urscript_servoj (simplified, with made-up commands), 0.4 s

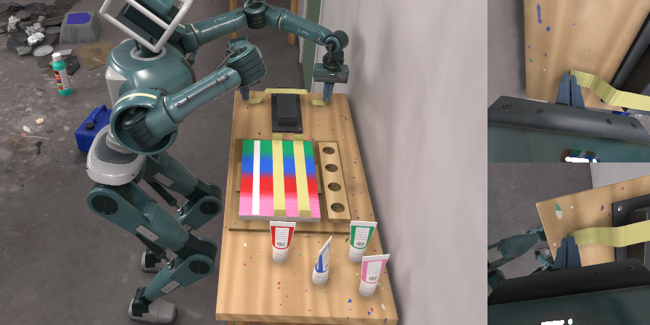R joints 118 -12 -103 96 -71 60 13, 302 181 28, 10 20 -97, 99 0 10, 0. L joints 106 24 -111 62 -69 86 -56, 581 184 27, -4 0 -100, -100 -1 4, 1. Torso joints 259. Base. Camera 345 -1282 957, -2 77 -64, 100 4 1
right: servoj([2.0664, -0.2107, -1.7895, 1.6745, -1.2467, 1.0521, 0.2250])
right: rq_move(254)
left: servoj([1.8510, 0.4182, -1.9441, 1.0791, -1.1985, 1.5017, -0.9719])
left: rq_move(253)
set_torso([0.259])
set_base([0.000, 0.000, 0.0000])

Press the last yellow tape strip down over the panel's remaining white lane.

right: servoj([2.0676, -0.2038, -1.7689, 1.6743, -1.2189, 1.0697, 0.2164])
right: rq_move(255)
left: servoj([1.8609, 0.4196, -1.9408, 1.0816, -1.1994, 1.5067, -0.9704])
left: rq_move(255)
set_base([0.000, 0.000, -0.0001])
